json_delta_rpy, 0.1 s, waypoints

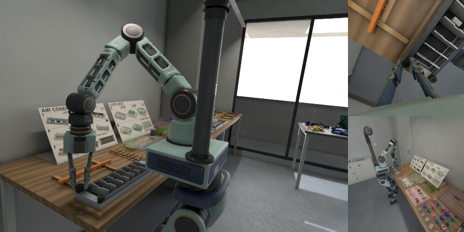R 301 259 837, 0 2 -100, -66 -75 -2, 24. Base. Camera -252 676 1211, 44 -88 -17, -89 -46 8

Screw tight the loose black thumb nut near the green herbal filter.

{"arm": {"position": {"x": -0.6, "y": 1.0, "z": -0.2}, "rotation": {"roll": 0.0, "pitch": 0.6, "yaw": -29.6}, "grip": 0.00}, "base": {"forward": 0.1, "left": -0.1, "turn_left": 0.0}}
